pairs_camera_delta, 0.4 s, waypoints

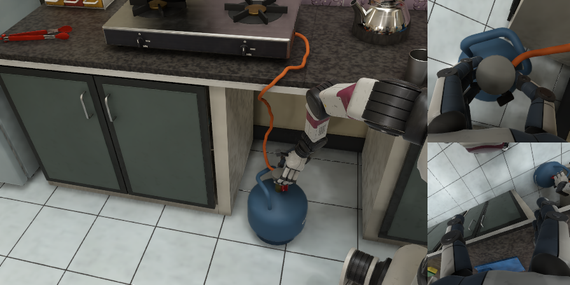R 667 -117 953, 5 75 66, -81 -35 46, 126, tips 0 -75 145, 23 74 147, 0 74 147, -23 74 147. L 268 129 1627, -42 63 65, -2 -73 68, 53, tips 0 32 143, 23 -35 147, 0 -38 147, -23 -25 144. Camera 1527, -6 -75 -66

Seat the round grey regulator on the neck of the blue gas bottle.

R: position x=+0 y=+0 z=+0 rotation rx=-0.1 ry=-0.1 rz=+0.1 | L: position x=-1 y=+4 z=+0 rotation rx=+0.2 ry=-0.5 rz=+0.5 grip=-15 thumb thumb_x=+0 thumb_y=-26 thumb_z=-9 index index_x=+0 index_y=+21 index_z=-5 middle middle_x=+0 middle_y=+14 middle_z=-2 ring ring_x=+0 ring_y=+9 ring_z=+0
